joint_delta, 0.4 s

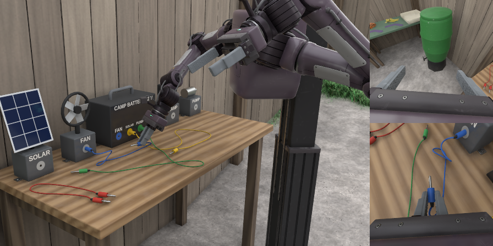R joints 58 66 -96 119 -23 -35 -90, 450 -172 80, 52 24 -82, 42 -91 0, 14. L joints 107 140 -55 141 -72 7 -75, 309 507 496, 82 28 -50, 25 -96 -14, 110. Torso joints 782. Base. Camera 422 1296 635, -9 -95 -31, -100 9 2

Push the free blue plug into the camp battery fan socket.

R477483530497463386669486 B500500500
